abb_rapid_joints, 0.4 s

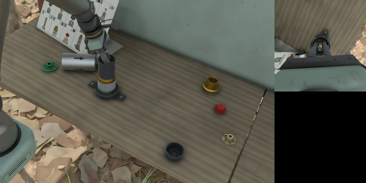R joints 24 15 16 119 -34 38 -102, 490 -138 173, 17 -30 -94, -88 -48 0, 18. Torso joints 539. Base. Camera -306 -671 967, 63 31 -71, 50 -87 6
MoveAbsJ [23.9,15.4,16.1,119.4,-33.8,37.8,-102.1], vmax, fine, tool0;
g_MoveTo 18.2;
Set_torso [538.6];
Set_base [0.0,0.0,0.0];

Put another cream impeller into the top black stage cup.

MoveAbsJ [24.4,15.5,16.4,119.1,-33.0,38.0,-103.1], vmax, fine, tool0;
g_MoveTo 33.2;
